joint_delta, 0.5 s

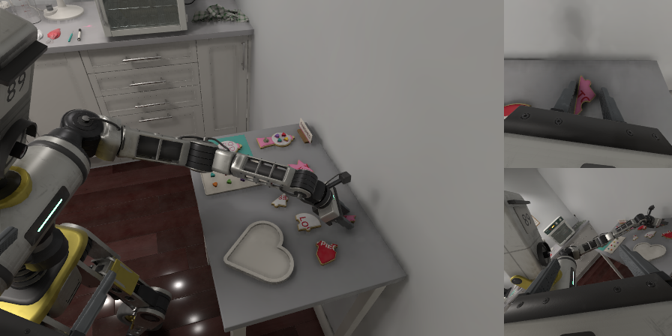R joints 60 38 8 122 -54 87 24, 279 -147 442, 2 98 -18, 92 -9 -39, 110. L joints 60 24 -47 48 -150 50 29, 727 309 20, 70 12 -70, 17 -99 0, 44. Torso joints 395. Base. Camera 521 -296 790, -9 70 -71, 99 16 3

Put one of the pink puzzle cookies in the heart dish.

L502499500496502501497492 B500500500
